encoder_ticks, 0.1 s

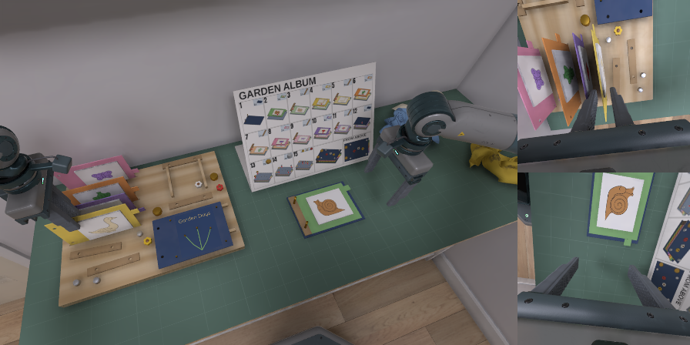R joints 76 54 -73 122 -93 99 -25, 510 -280 884, 0 0 -100, 100 0 0, 104. L joints 111 59 -116 85 102 -83 113, 630 491 929, 0 -1 -100, -100 -1 0, 27. Torso joints 630. Base. Camera 232 176 1522, 54 -19 -82, -32 -95 1
2918,2668,1223,3431,984,3178,1769,104,3314,2720,728,3012,3205,1099,3338,27,630,0,0,2048

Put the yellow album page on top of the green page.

2918,2668,1223,3430,984,3178,1769,104,3313,2720,729,3012,3205,1099,3331,0,630,0,0,2048
